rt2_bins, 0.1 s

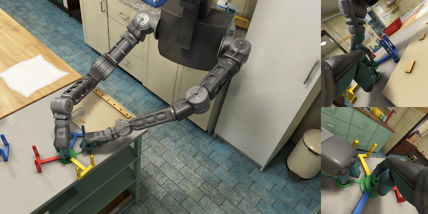R 711 -296 30, 1 0 -100, 89 45 0, 19, tips 5 31 122, 24 62 123, 6 68 124, -10 43 56. L 648 -244 12, 34 -32 -89, -50 74 -46, 0, tips 21 -44 80, 18 -42 122, 6 -44 75, -10 -40 67. Base. Camera 1269 327 1149, -66 -24 -72, -41 91 8

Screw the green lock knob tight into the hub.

0 128 129 129 126 127 114 245 127 126 129 128 129 129 128 128 128 128 128 128 128 128 128 128 128 128 255 128 128 128 128 128 128 128 128 128 128 128 128 128 128 128
